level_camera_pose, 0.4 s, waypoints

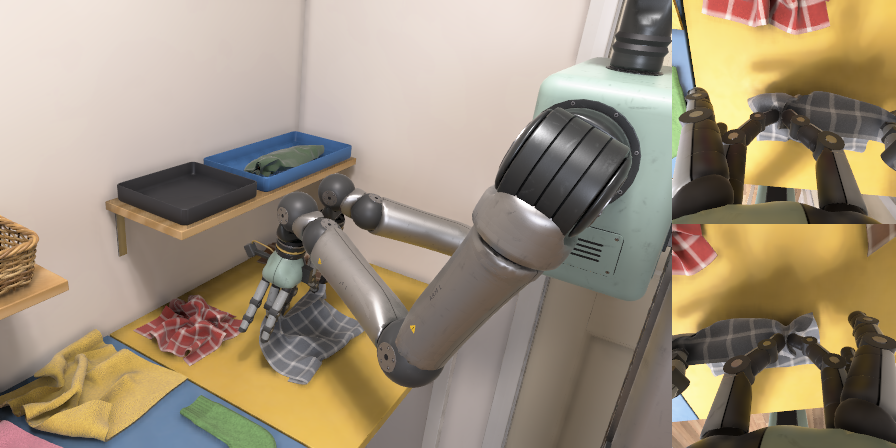R 9 645 1109, -11 99 8, 60 0 80, 0, tips 0 -7 146, 23 78 145, 0 11 147, -23 78 145. L -66 645 987, -12 99 7, 47 0 88, 0, tips 0 6 146, 23 -88 141, 0 -12 148, -23 -78 145. Base. Camera 1549, 3 41 91, 100 -8 0
R502661527489599508560500580000t500500500i500500500m500500500r500500500 L483661497488599507547500588000t500500500i500500500m500500500r500500500 B500500500

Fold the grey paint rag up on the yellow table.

Rt500513494m500482492r500499500 L483661497487599507547500588000t500488494m500518492r500501500
